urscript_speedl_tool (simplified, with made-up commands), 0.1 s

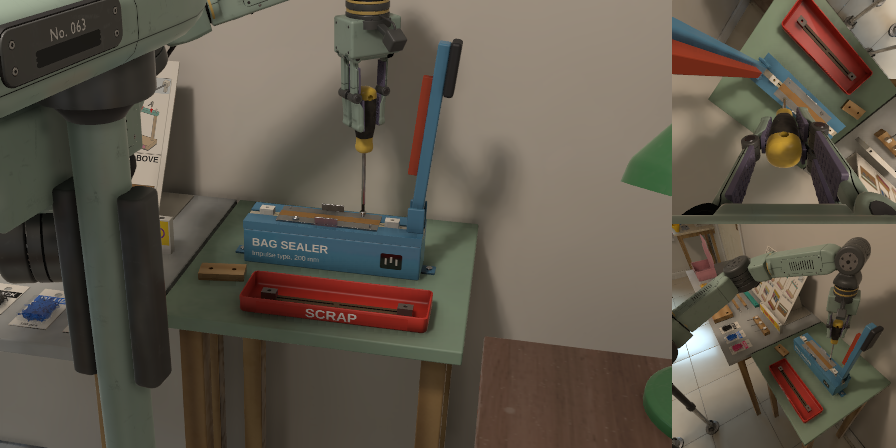R 56 398 1276, 3 100 1, -86 3 -50, 30. Base. Camera 642, 1 41 91, 100 -3 0

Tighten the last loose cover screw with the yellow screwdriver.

speedl(in_tool([0.001, 0.009, 0.000, 0.00, 0.03, 2.06]), a=5)
rq_move(253)
set_base([0.000, 0.000, 0.00])
